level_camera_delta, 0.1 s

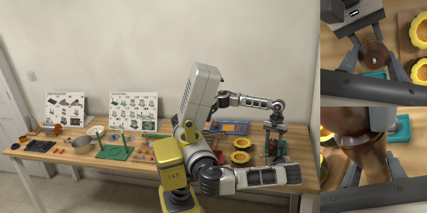R 464 1010 1200, 7 42 90, 100 0 -8, 47. L 462 917 1195, -18 96 -19, -75 0 66, 52. Base. Camera 1080, -7 45 89, 99 16 0

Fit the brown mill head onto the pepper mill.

R500500500500500500490 L500501500500500500490 B500500500
